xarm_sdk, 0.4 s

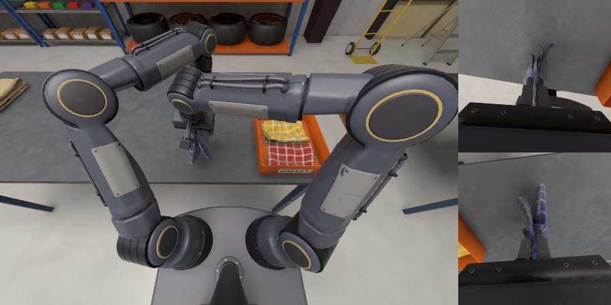R 377 110 1044, 30 13 -94, 1 99 14, 7. L 480 108 1044, -18 14 -97, -1 -99 -14, 5. Base. Head 0 58. Camera 42 0 1451, 53 0 -85, 0 -100 0
right.set_servo_cartesian([377.4, 109.5, 1044.4, 171.6, 17.5, 176.9])
right.set_gripper_position(54)
left.set_servo_cartesian([479.9, 108.0, 1044.0, -172.0, 10.2, 0.8])
left.set_gripper_position(41)
base.move(0.0, 0.0, 0.0)
head.move(-0.1, 58.0)

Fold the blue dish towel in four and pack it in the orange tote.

right.set_servo_cartesian([377.0, 108.9, 1044.5, 171.6, 17.4, 176.9])
right.set_gripper_position(53)
left.set_servo_cartesian([480.0, 107.5, 1044.2, -172.0, 10.2, 0.8])
left.set_gripper_position(55)
base.move(-13.5, -99.6, -0.2)
head.move(0.0, 57.9)
